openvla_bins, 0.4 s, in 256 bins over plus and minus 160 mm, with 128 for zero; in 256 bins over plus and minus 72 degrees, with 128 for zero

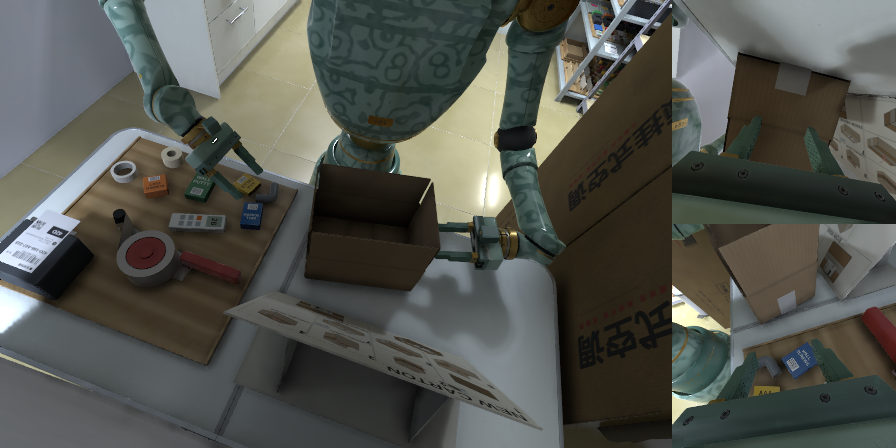R -197 -94 779, 62 66 43, -40 73 -56, 74. L 229 37 776, -99 -3 13, -10 82 -56, 60. Base. Camera 723, 12 -56 -82

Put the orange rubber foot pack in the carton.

128 128 128 128 128 128 171 149 124 134 128 125 123 139 128 128 121
